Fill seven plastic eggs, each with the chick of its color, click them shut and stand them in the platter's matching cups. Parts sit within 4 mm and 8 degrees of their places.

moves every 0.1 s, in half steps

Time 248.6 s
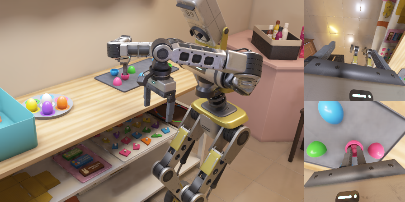C527 R472706736500600500489500401015e465640665 L515635498500600500441500581110e585594507

hold
R500500500500500500493
R500500500500500500497
hold
hold
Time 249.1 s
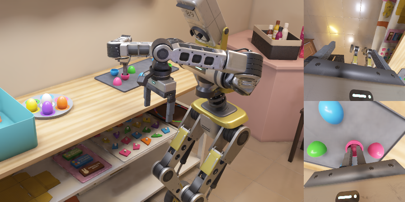C527 R472706736500600500489500401014e464640665 L515635498500600500441500581110e585594507

hold
hold
hold
R500492500
R500482500
R500472500
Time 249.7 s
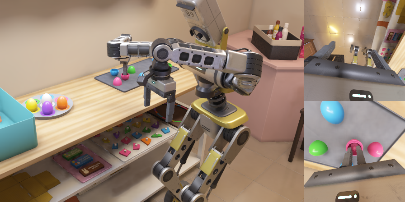C527 R472703736500600500489500401014e464639665 L515635498500600500441500581110e585594507

R500470500
R500480500
hold
hold
hold
R495494491500496500500
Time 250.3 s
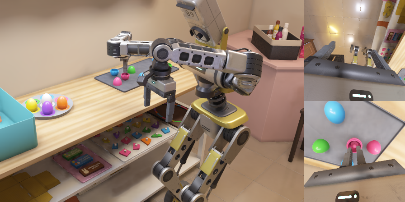C527 R472700736500600500489500401014e464638664 L515635498500600500441500581110e585594507

R488488482500490500500
R476490465500482500500e498504462
R469496451500474500540
R464498442500472500540
R465498444500472500539
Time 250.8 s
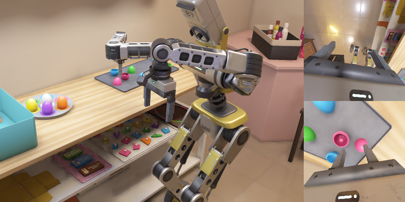C527 R465698724500600500510500400067e464638654 L515635498500600500441500581110e585594507

R474500457500478500500
R484500475500486500500
R493500488500494500500
hold
hold
hold
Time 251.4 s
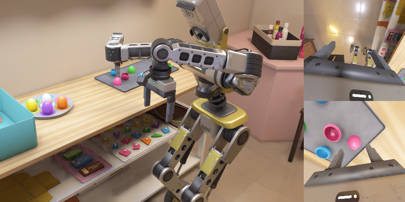C527 R462698719500600500519500402068e465638647 L515635498500600500441500581110e585594507

R500516500
R498532501
R499550503
R501560502
R500550500
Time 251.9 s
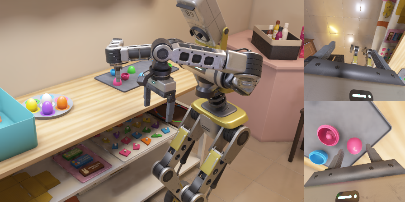C527 R462708719500600500519500402068e465642648 L515635498500600500441500581110e585594507

R500532500
R500514500
hold
hold
R500500500500500500478
hold
